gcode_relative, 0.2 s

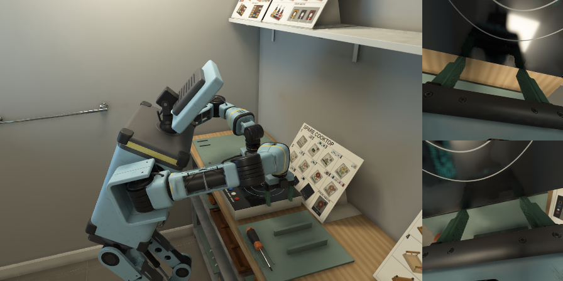R 540 7 67, 4 -9 -100, 95 31 1, 90. L 448 280 66, -3 13 -99, -95 -31 -1, 90. Base. Camera 318 -1093 855, -4 91 -42, 100 3 -4

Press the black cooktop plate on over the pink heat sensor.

T1 G91 G1 X0.2 Y0.1 Z-2.3 A-0.2 B0.1 C0.0 S90.2
T2 G91 G1 X0.3 Y-0.3 Z-2.2 A0.0 B0.0 C0.0 S89.8
